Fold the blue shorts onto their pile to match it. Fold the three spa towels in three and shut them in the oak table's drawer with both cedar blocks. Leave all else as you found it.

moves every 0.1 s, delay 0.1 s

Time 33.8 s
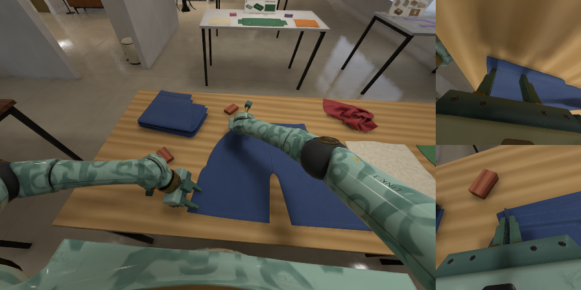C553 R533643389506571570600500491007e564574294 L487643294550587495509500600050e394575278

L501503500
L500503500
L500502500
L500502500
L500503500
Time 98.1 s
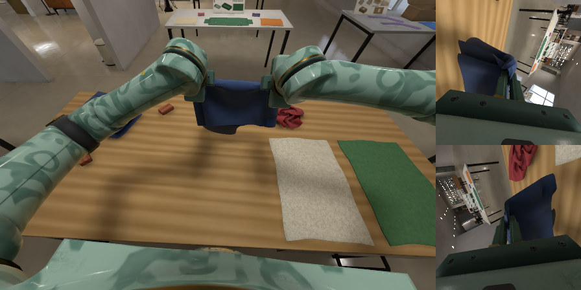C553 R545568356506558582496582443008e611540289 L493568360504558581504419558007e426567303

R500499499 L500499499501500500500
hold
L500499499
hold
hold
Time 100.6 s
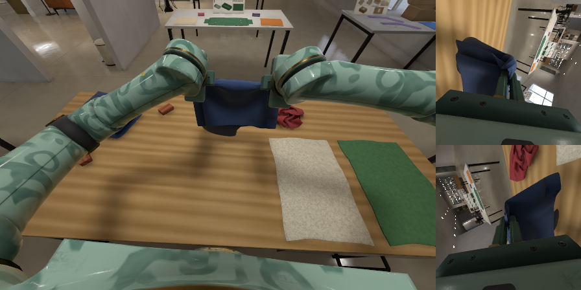C553 R545568356506557582496582443008e611540289 L493568360504558581504418558007e426568303

hold
hold
hold
hold
hold
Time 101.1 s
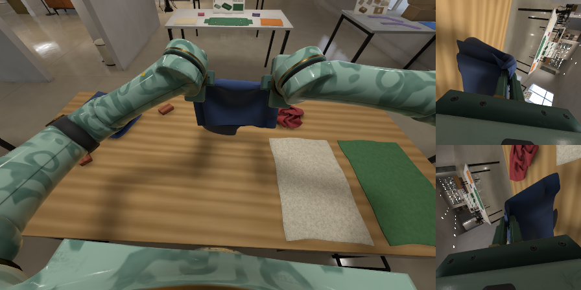C553 R545568356506557582496582443008e611540289 L493568360504558581504418558007e426568303

hold
hold
hold
hold
R500499501 L499499501
R498498508501500500500 L497498510502501500500
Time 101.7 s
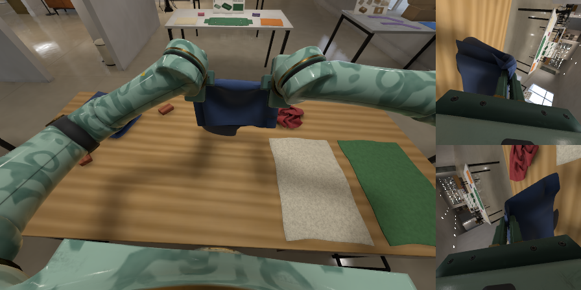C553 R545568356506557582496582443008e611540289 L493568360504558581504418558007e426568303

R495497517503500500500 L495497520503502500500
R493497521503501499500 L494497525503502499500
R493497521503501499500 L494497525503502499500
R494496521503501500500 L494496525504502499500
R495496521504500500500 L494495524504503500500
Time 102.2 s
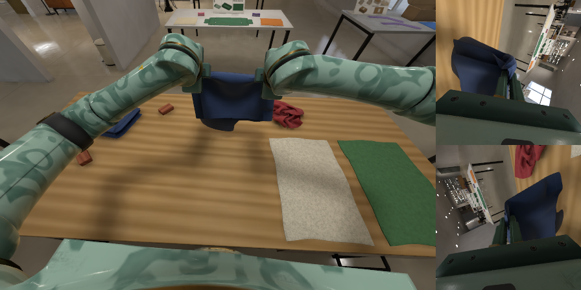C553 R542567367507554584496584446008e605541293 L490567372508554584505416554007e423565303

R494496521504500500500 L494495525504503500500
R494497521503501500500 L494496525504502499500
R493497521503501500500 L494497525504502499500
R493496521503500499500 L494496525503502499500
R494496521503500499500 L494495524503502499500
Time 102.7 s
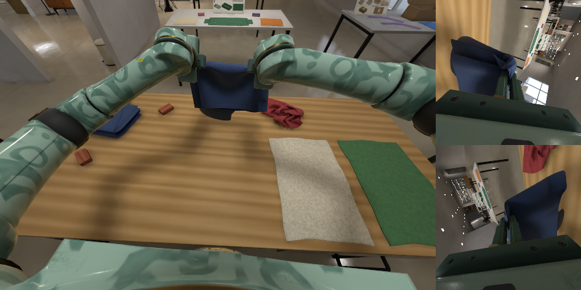C553 R538566378508549587496587451008e597541297 L487566386512550586507413549007e422563303

R494496521504501500500 L495496524504502499500
R493497521504501500500 L494496525504502500500
R494497521503500500500 L494496525504502500500
R494496521503500499500e484496505 L494496524504502499500
R494496521504501499500 L495496524504503499500
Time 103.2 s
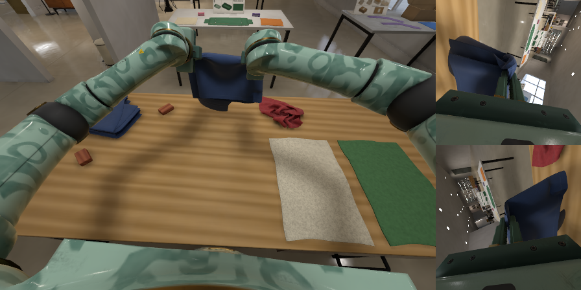C553 R535564389509545589495589455008e591542299 L484564398515545588508411545007e423560304

R493496521 L494496525504503499500
R493497521503500500500 L494496525503502499500
R494496521504500500500 L495496524503502500500
R494496520504501500500 L495496524504502500500
R494496520503501500500 L495496524504502499500
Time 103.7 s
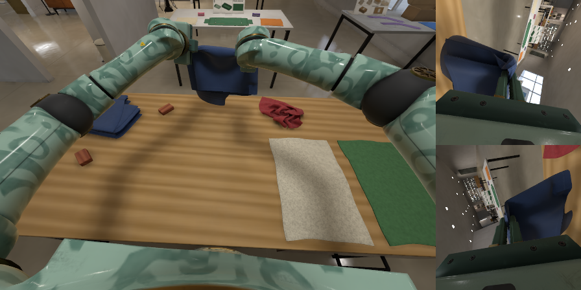C553 R531563402511540591495592461008e577541302 L481563413519540589509408539007e428556307

R494496519503500500500 L494496522503502499500
R496497512 L497497514
R499498503
L501498499501500500500
hold
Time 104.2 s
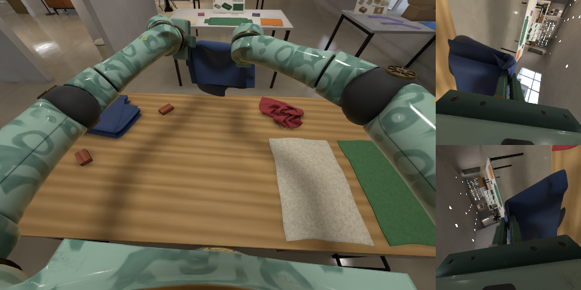C553 R530562408511538592495593463008e571541302 L479563420521538590509408537007e432554308

hold
hold
hold
hold
hold
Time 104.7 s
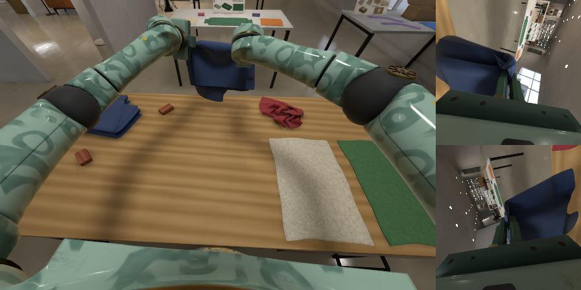C553 R530562408511538592495593463008e571541303 L479562420521538590509407537007e431554308

hold
B500501500
B500505500
B501512500
B501518500
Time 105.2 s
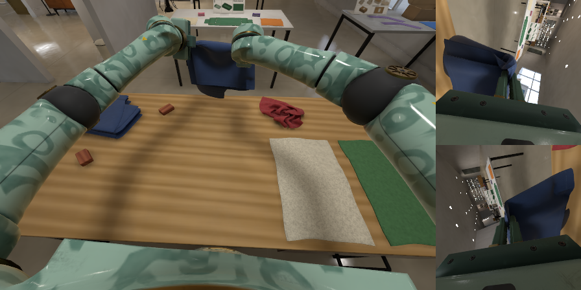C553 R530562408511538592495593463008e571541303 L479562420521538590509407537007e431554308

B502524501
L498499499 B502530501
B502535501
B502541501
B503546501
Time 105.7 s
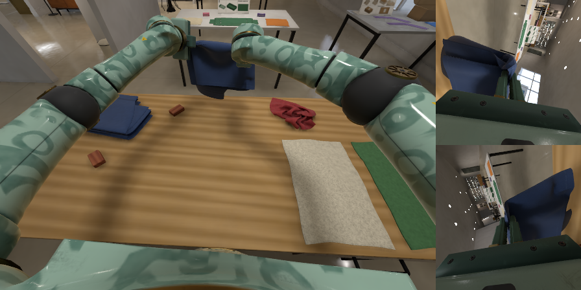C553 R530562408511538592495593463008e571541303 L479562420521538590509407537007e431554308

B503550502
B504554502
B504557502
B504561501
B504562502
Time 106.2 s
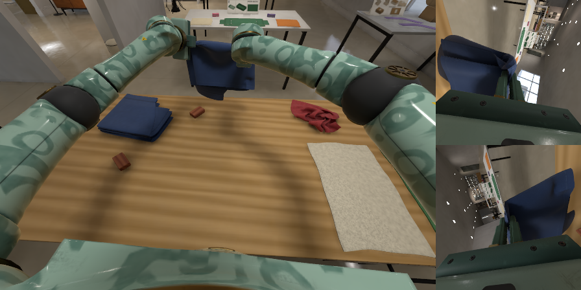C553 R530562408511538592495593463008e571541303 L479562420521538590509407537007e431554308

B504564502
B504565502
B504565502
B504563502
B504563502
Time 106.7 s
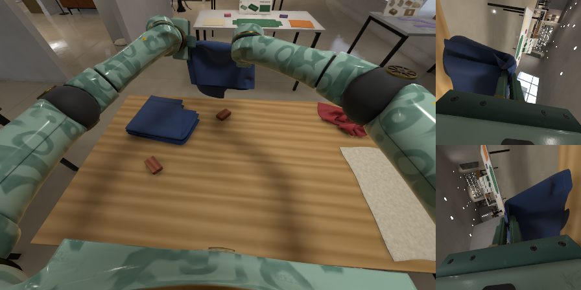C553 R530562408511538592495593463008e572541303 L479563420521538590509407537007e432554308

B503561502
B503558501
B504555501
B503552501
B503547502
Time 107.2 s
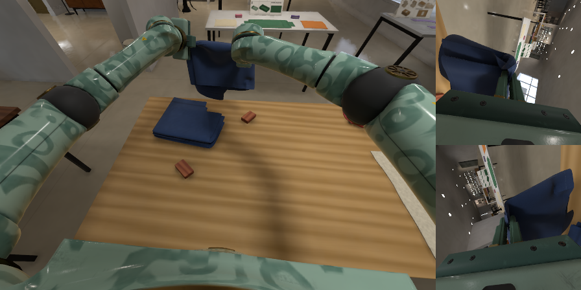C553 R530562408511538592495593463008e572541302 L479563420521538590509407537007e432554308

L501498498501500500500 B503543502
L501498499 B502538501
B502532501
B502526501
B501520500
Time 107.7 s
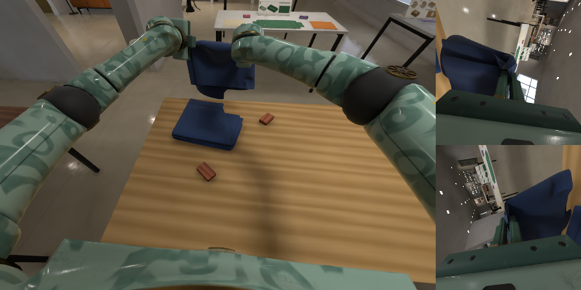C553 R530562408511538592495593463008e573541302 L479562420522537590509407536007e433554308

B501514500
B501508500
hold
hold
hold
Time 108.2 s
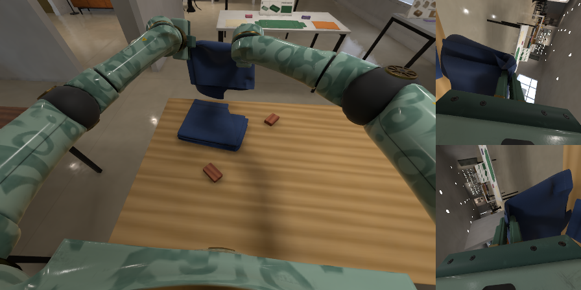C553 R530562408511538592495593463008e571541302 L479562420522537590509407536007e431554308

hold
hold
L500499499
hold
hold
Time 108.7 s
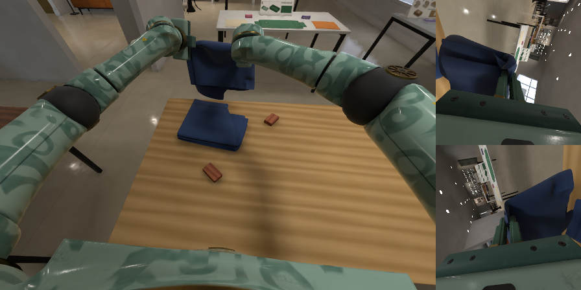C553 R530562408511538592495593463008e571541303 L479562420521537590509407536007e431554308

hold
hold
hold
hold
hold
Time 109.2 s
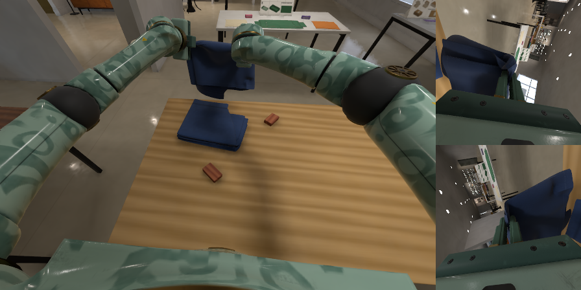C553 R530562408511538592495593463008e571541303 L479563420521537590509407536007e431554308

hold
hold
hold
hold
hold
hold
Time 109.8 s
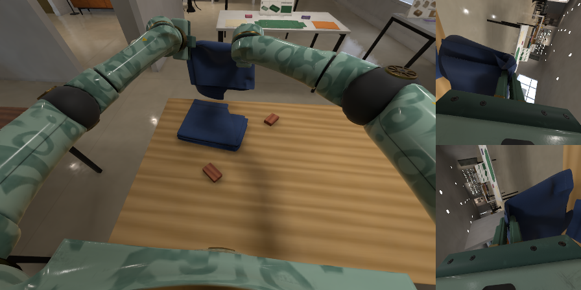C553 R530562408511538592495593463008e571541303 L479563420521537590509407536007e431554308

hold
hold
hold
hold
R501500499 L500499500
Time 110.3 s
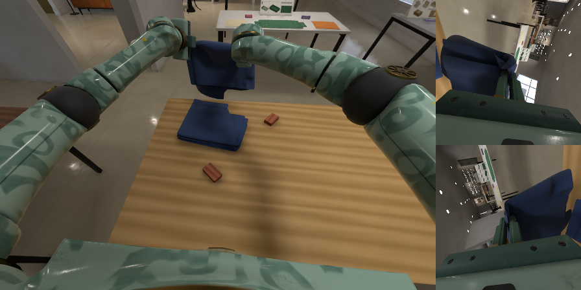C553 R530562408511538592495593463008e571541303 L479563420521537590509407536007e431554308

R503503501502500500500 L502502502502500500500
R505506504503500499500 L505506504503500499500
R506508505503499499500 L506509505504500499500
R506508505504499500500 L506508505504499499500
R507508505504500499500 L506507504504499499500
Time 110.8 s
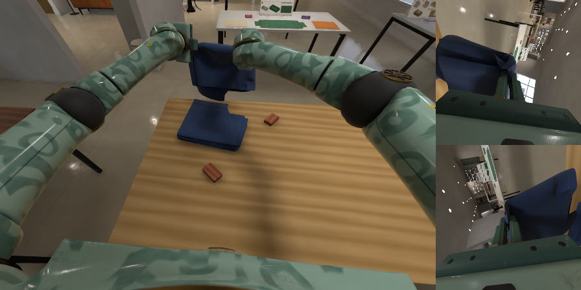C553 R531565409511535593496594465008e572543302 L481565422522534591508406533007e434555308

R506508504504500499500 L506507504504500499500
R504509503504499499500 L506509503504500499500
R504509502503499500500 L504510501503500499500
R503511498501500500500 L502511498
R501513494499501500500 L500511495500500500500
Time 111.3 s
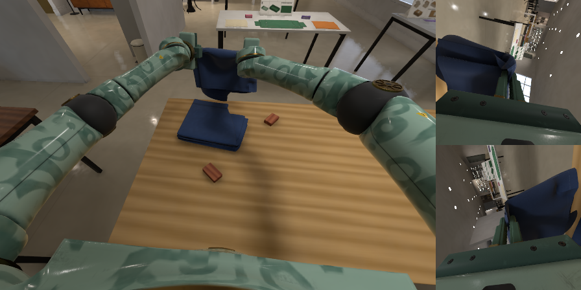C553 R535571412510528595497596472008e572548302 L484571424522528593507404527007e438560308

R498514491 L498513492498500500500
R498514490498501500500 L498514490498500500500
R498515490498502500500 L498515489498500501500
R498515490498502500500 L497515490498500501500
R497515489498501501500 L497515490498500500500
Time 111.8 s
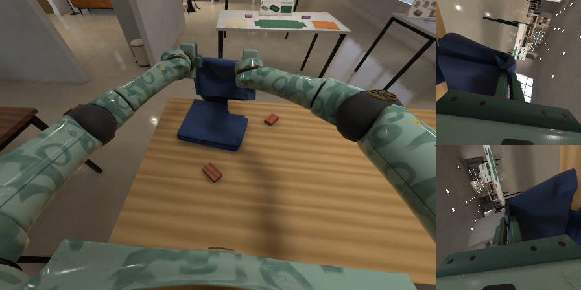C553 R534578408512531594496595469008e574551301 L483578420522531592507405530007e436564306

R498515489498501501500 L497515490498500500500
R498514490498501500500e501504499 L498515489498500501500
R498515490498501500500 L498514489498500501500
R497515489498502500500 L497515489
R497516487497502501500 L497515488498500500500
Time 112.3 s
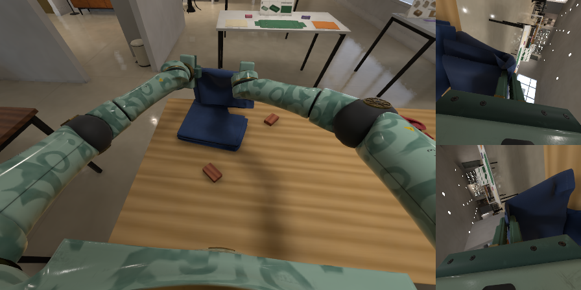C553 R533588403514535592495594465008e575556300 L482588414521536591508407535007e431570303

R497515486497501501500 L497515486497500500500
R497515484496501500500 L496515485497500501500
R496514483496501500500 L496515483496500501500
R496514482496501501500 L496514482496500501500
R496515482496501501500 L495514482496500501500
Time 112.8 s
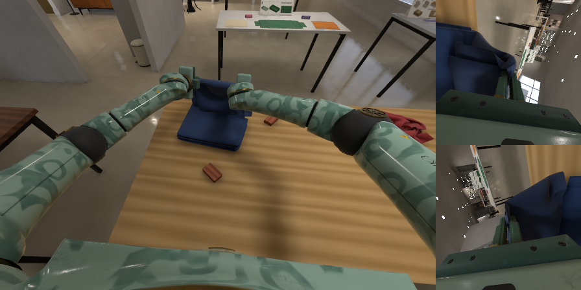C553 R531595396516541590493591460008e576560299 L481596407521541589509409540007e427574300

R496515483497502501500 L496515483497500501500
R495515482497502501500e501506498 L496515483497500501500
R495514482496501500500 L496515482496500501500
R496515482496501500500 L495514482496500501500
R496515482496501501500 L495515482496500501500
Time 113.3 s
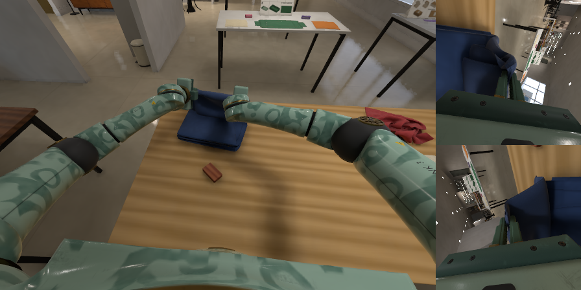C553 R529604386517547587491588454008e578564298 L478604398520547586511412546007e421579295

R496514482496502501500 L496514483496500501500
R496515482496502501500 L496515483496500501500
R496515483496501501500 L496514483497500501500
R497514484 L496514483497500501500
R496513484497500500500 L496513484497500501500
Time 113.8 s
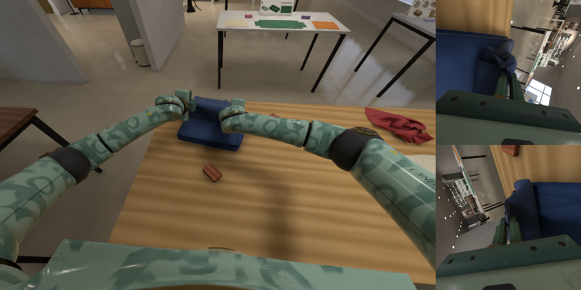C553 R526613376518554582488584447008e578570295 L476613388519553582512415552007e416583290

R496514484496500500500 L496514484497500501500
R496514484497501501500 L496514485497500500500
R497514484497501501500 L496514484496500500500e492501495
R497514484497501501500 L496513484496500501500
R496513484497500501500e500505497 L496513484497500501500
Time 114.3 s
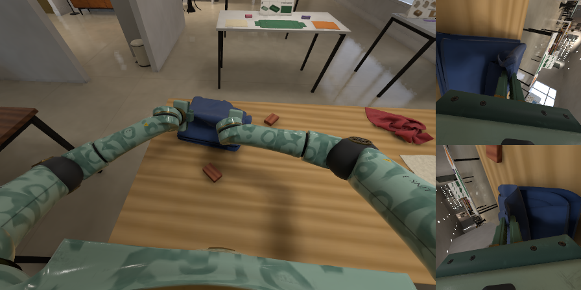C553 R525620368518559579487581443008e579575293 L474620380519559579513419557007e411585286

R496513484497500500500 L496514484497500501500
R496513484497501500500 L496513484497500501500
R496514484497501501500 L496514484497500501500
R496513485497500501500 L496513485497500501500
R498507490 L498508490
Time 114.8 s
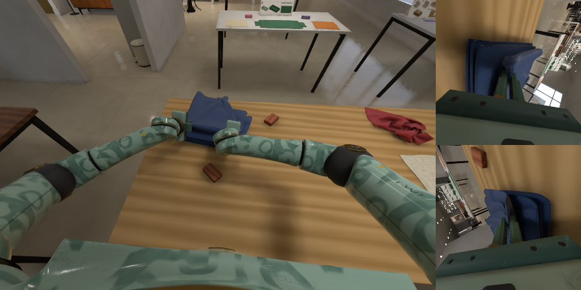C553 R523628360518563575485577438008e578579291 L472628372518563576514422561007e409587281

hold
L500500499499500500500
R500500500
hold
hold
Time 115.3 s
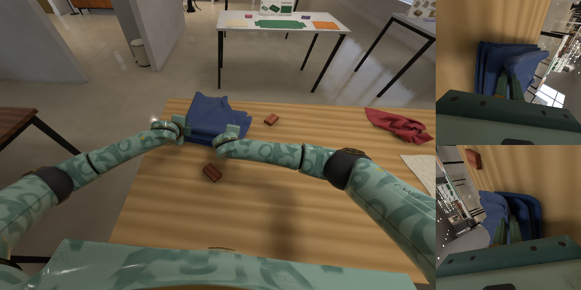C553 R522630358518564575486577438008e578579290 L472630370517564574514424563007e408587281

R498501496 L498501496501500500500
R496503493501500500500 L496502494502500500500
R494504492502500500500 L495503492502500499500
R494504492503500500500 L494503492503500499500
R495504492 L494504492
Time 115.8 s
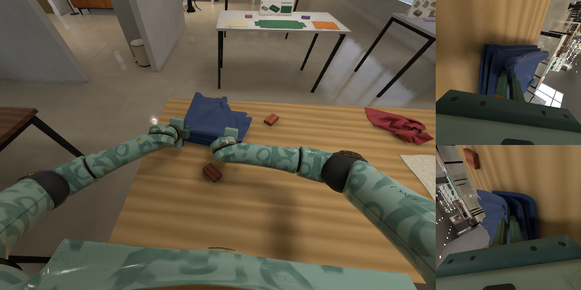C553 R520631355518562576486579440008e577582289 L470631367518562577514421560007e406588278

R495504492502500499500 L495504492502500500500
R496502495 L497503495
hold
hold
hold
R500500500500500501504 L498502498499500500503
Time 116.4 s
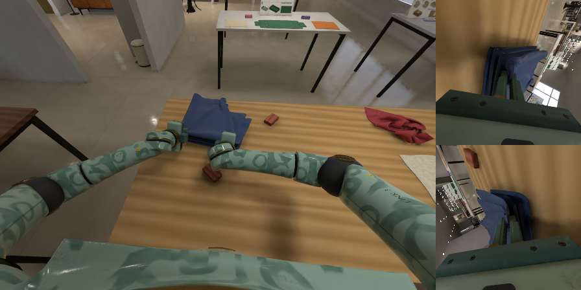C553 R519632353518560578486580441008e575583288 L469632366518560578514420558007e404589276

R500500500500500501510 L498502498499500500511
hold
R500501498499500500506 L497504497498500501507
R500500498 L497503496
R500501496499500499506 L497504495498499501507
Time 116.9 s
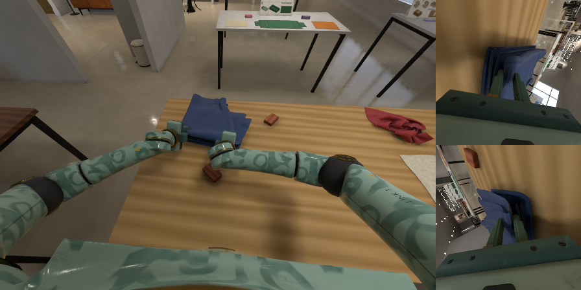C553 R519632354518560578485580442022e576583288 L468631366519559578514419557021e404589276

R499500495 L498500496499499500500
R499497496 L499497496
R499495493499500501500 L498496493499500500500
R498495490498500501503e503499501 L498496490498500500503
R497494489 L498495488
